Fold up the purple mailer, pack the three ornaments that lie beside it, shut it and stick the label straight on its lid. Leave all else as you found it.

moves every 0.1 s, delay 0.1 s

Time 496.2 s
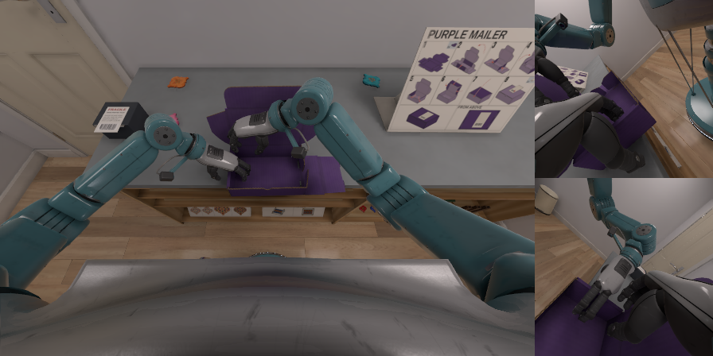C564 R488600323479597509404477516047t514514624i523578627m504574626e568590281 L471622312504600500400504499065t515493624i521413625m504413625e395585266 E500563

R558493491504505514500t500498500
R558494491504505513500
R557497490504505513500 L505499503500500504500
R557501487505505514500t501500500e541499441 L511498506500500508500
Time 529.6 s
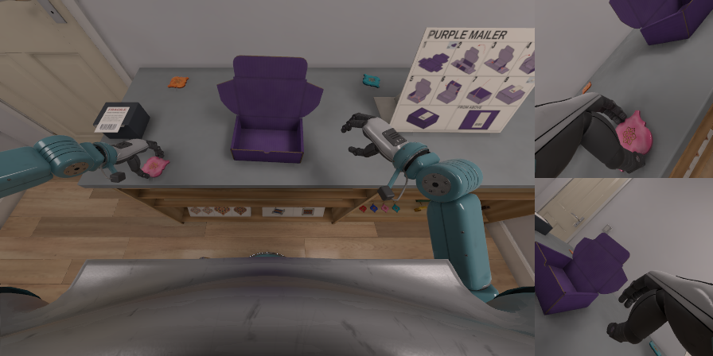C564 R555596328476582552466443574041t515519624i521575626m504575625e592601223 L404627325501600501474501404068t515494624i521411625m504411625e365545247 E500563

L500500475t500503500i500498500m500498500
L500500480t500504500i500496500m500496500
L500500485501500500500i500497500
L499499490504500499500
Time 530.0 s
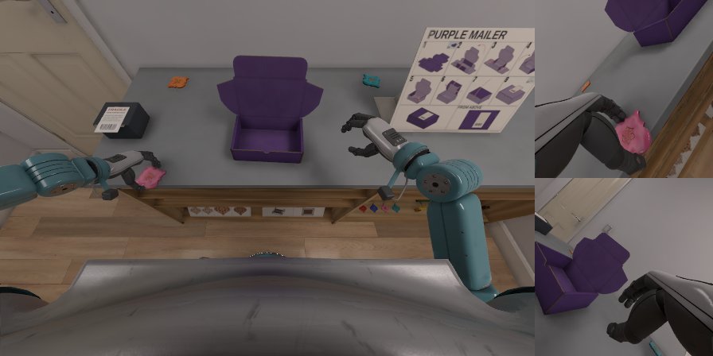C564 R555596328476582552466443574041t515519624i521575626m504575625e592601223 L404627315501600501474501403074t515497624i521408625m504407625e363540240 E500563

L498497493508500498500
L499496495511500497500t500501500m500501500
L499496496512500497500i500501500m500502500
L499498497512500497500
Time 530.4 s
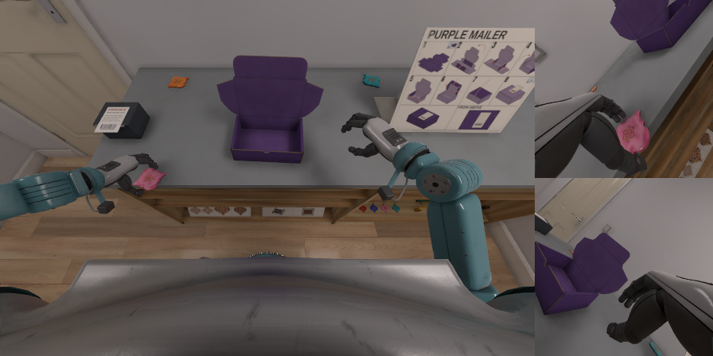C564 R555596328476582552466443574041t515519624i521575626m504575625e592601223 L403625312504599513474514404076t515498624i521407625m504406625e363537236 E500563

L499501497512500497500
L499504496512500497500m500501500
L499504496512500497500
L500506496513500496500
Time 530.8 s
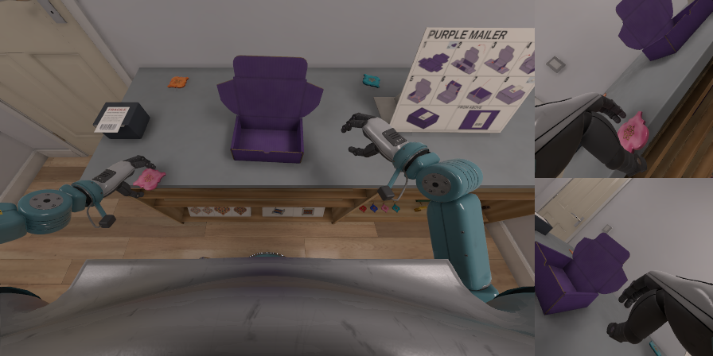C564 R555596328476582552466443574041t515519624i521575626m504575625e592601223 L403626311507596528475529407076t515498624i521408625m504408625e363537233 E500563

L500507495515500495500
L501504496511501496500
L501501498505501498500
hold
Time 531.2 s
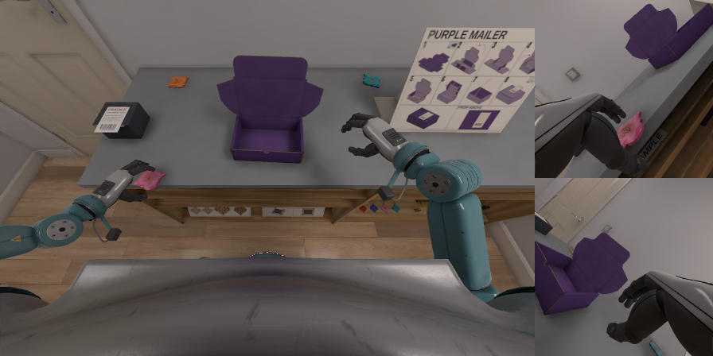C564 R555596328476582552466443574041t515519624i521575626m504575625e592601223 L403627310513588545477547415075t515498624i521408625m504408625e363539235 E500563

hold
L500501501504500499500t500497500i500504500m500502500
L500501501508500498500t500494500i500507500m500505500
L501501501510500497500t500494500i500507500m500505500
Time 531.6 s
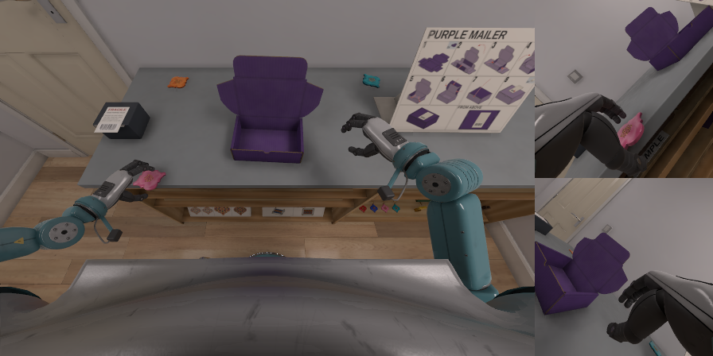C564 R555596328476582552466443574041t515519624i521575626m504575625e592601223 L403628310513587547477549416074t515498624i521409625m504409625e363540235 E500563

L500500501510500497500t500494500i500507500m500505500
L501500501510500497500t500495500i500506500m500505500
L501501501509500498500t500495500i500506500m500505500
L501502502509500498500t500495500i500505500m500505500
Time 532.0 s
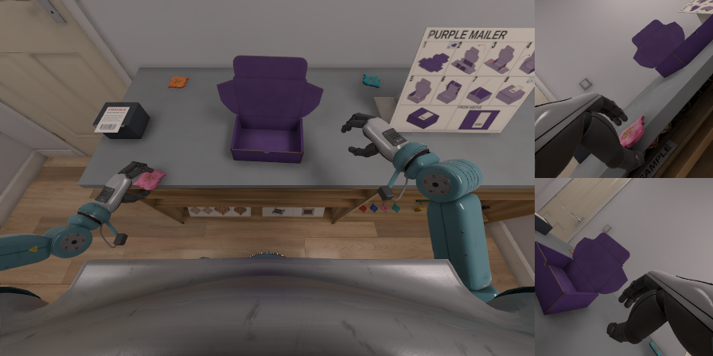C564 R555596328476582552466443574041t515519624i521575626m504575625e592601223 L403627311517578561480563425058t515490624i521419625m504416625e364544238 E500563

L501501501509500498500t500496500i500505500m500505500e503511511
L500501500506500498500t500496500i500504500m500505500
L500501500t500496500i500504500m500505500
L499502498t500496500i500504500m500505500
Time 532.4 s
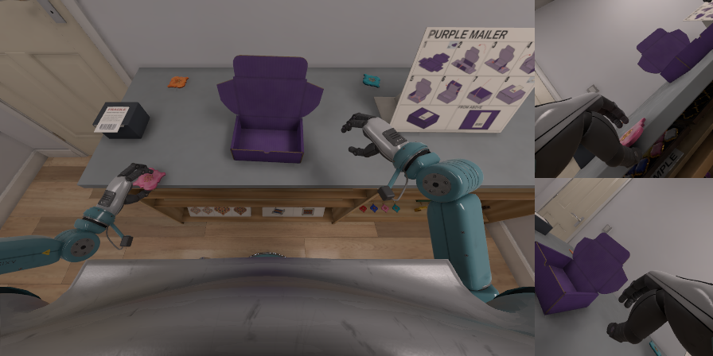C564 R555596328476582552466443574041t515519624i521575626m504575625e592601223 L404627312519571568481571432048t515486624i521424625m504421625e365548241 E500563

L499501497t500496500i500504500m500505500
L499501498t500496500i500504500m500505500
L499501498t500496500i500504500m500505500
L499501498t500496500i500504500m500505500
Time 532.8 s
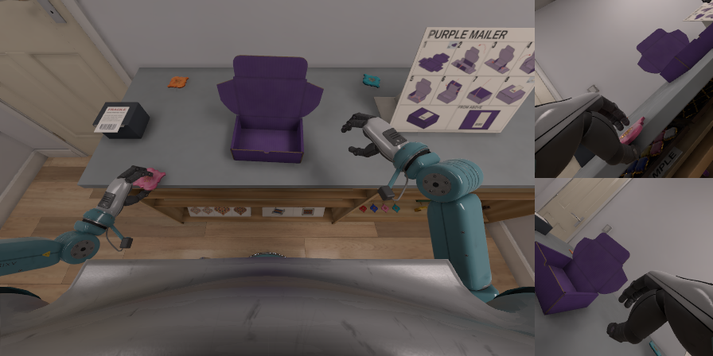C564 R555596328476582552466443574041t515519624i521575626m504575625e592601223 L403628311519571568482571432037t515481624i521429625m504428625e365548241 E500563

L499501498t500496500i500503500m500505500
L499501498t500496500i500504500m500505500
L500501497t500496500m500505500
L500502497t500496500i500504500m500505500
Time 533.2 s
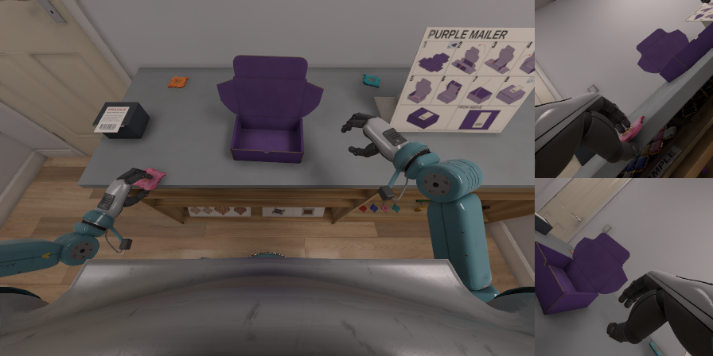C564 R555596328476582552466443574041t515519624i521575626m504575625e592601223 L403628310519571568482571432027t515476624i521434625m504434625e365548241 E500563

Lt500496500i500504500m499500500
L499501498t500496500m500500499
L499500497t500496500i500499500
L499498498t500496500
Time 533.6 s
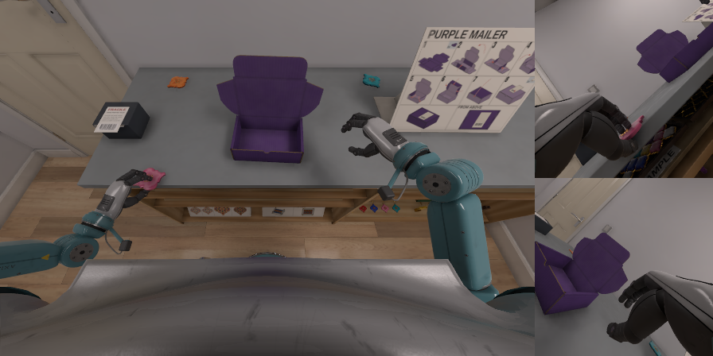C564 R555596328476582552466443574041t515519624i521575626m504575625e592601223 L403628309519570568482571432022t515472624i521436625m504434626e365548241 E500563

L500496499t500496500
L500495501t500497499i500503500
L501495501t500491497i500508498m500503499
Lt501484494i500512496m500506498
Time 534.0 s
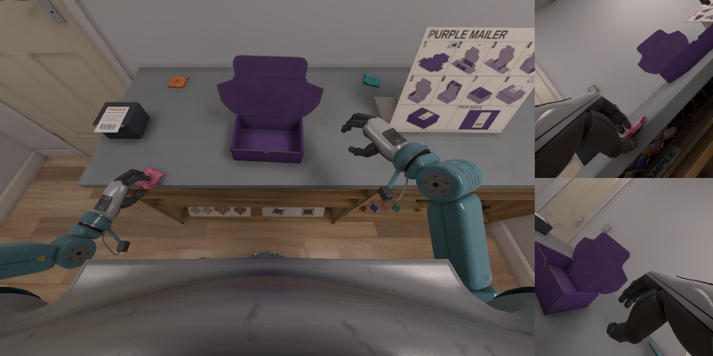C564 R555596328476582552466443574041t515519624i521575626m504575625e592601223 L403627309519571568482571432017t516468624i521437625m504435625e364547240 E500563

L500499500t501484494i499511496m500506498
hold
Lt501488496
Lt501488496m500504499
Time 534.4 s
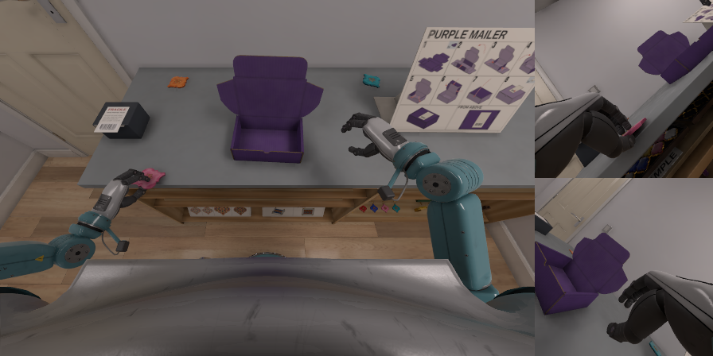C564 R555596328476582552466443574041t515519624i521575626m504575625e592601223 L403626309519570568482571432009t516463622i520441624m504438624e364547239 E500563

L500494500
L500482500t501487496i500509498m500504499
L500473500
L501470501i500510497m500504499
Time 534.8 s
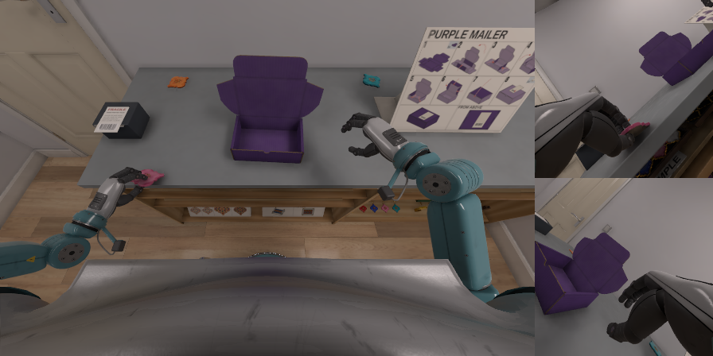C564 R555596328476582552466443574041t515519624i521575626m504575625e592601223 L403621309519571568482571432005t516460622i521441624m504440624e364544237 E500563

L507472504499503503500i500511496m500505499
L517474510497507507500t501491497i499512496
L526478515496511510500t501490497m500505498
L531483517495513511500m500505498
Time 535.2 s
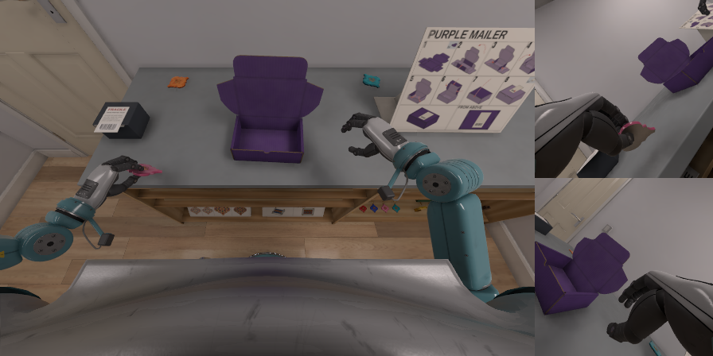C564 R555596328476582552466443574041t515519624i521575626m504575625e592601223 L408610311518574565472567431003t516460622i521442625m504441624e363536230 E500563

L533486518494513512500t501488496
L533487519494513513500
L530488516495513511500i500512495m501505498
L523491512496510508500
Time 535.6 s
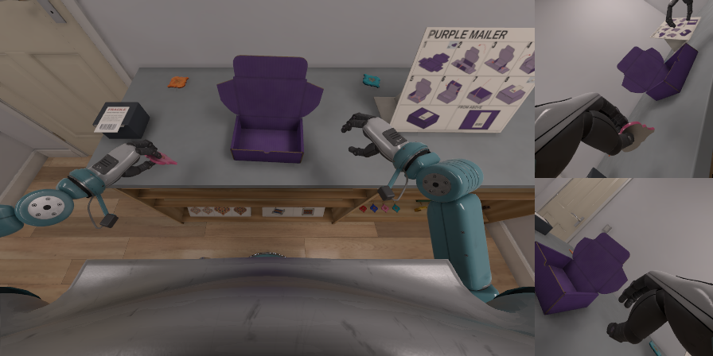C564 R555596328476582552466443574041t515519624i521575626m504575625e592601223 L421605319516582555449554434003t515460622i520442625m504441624e363535232 E500563

L518493509497507507500
L515494509498506506500
L516494508498507506500
L515493509498506506500
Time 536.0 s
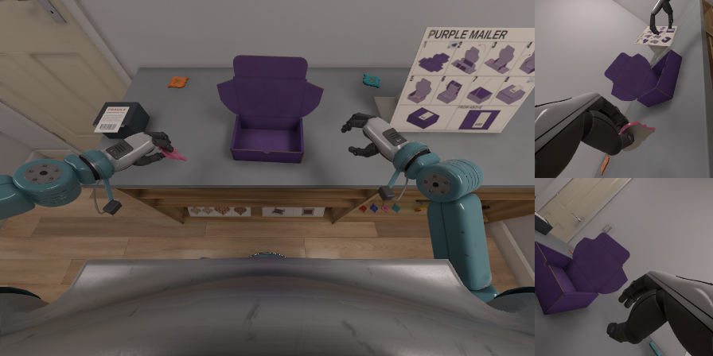C564 R555596328476582552466443574041t515519624i521575626m504575625e592601223 L428603322514586550438547437003t515460622i521442625m505441624e363538237 E500563

L516493508498506505500
L515494508497506506500
L515495508497506506500
L520493511496508508500
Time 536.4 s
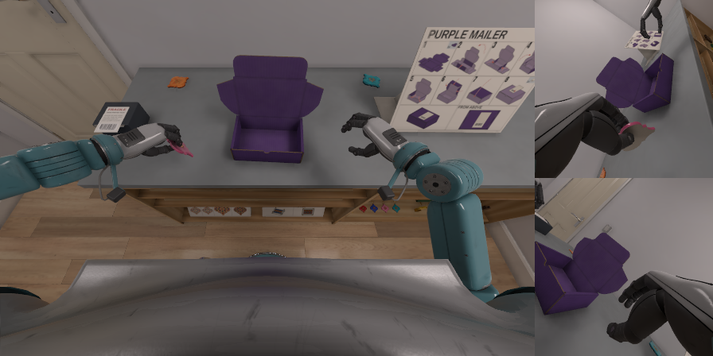C564 R555596328476582552466443574041t515519624i521575626m504575625e592601223 L435599326510588545428538442003t515460622i521442625m505441624e364540243 E500563

L527491514495511510500e510498539
L534488517494514512500e514493548
L536488518494515513500e520489553
R500500500 L541489518494516510500
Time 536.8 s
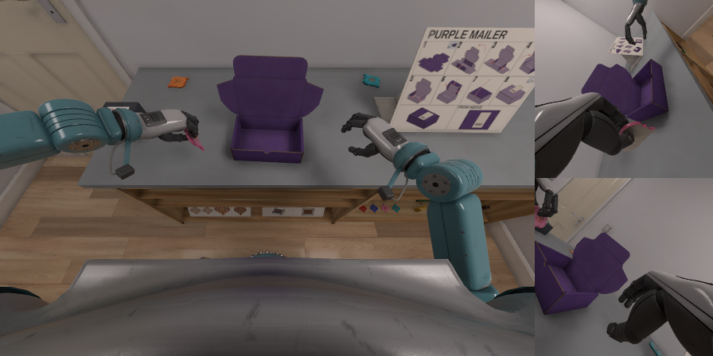C564 R555596328476582552466443574041t515519624i521575626m504575625e592601223 L445596331505592539416525451003t515460622i521442625m505441624e368539258 E500563

L546491518493516505500
L550494517493515498500m500506497
L552498515493514491500
L551500514494513487500
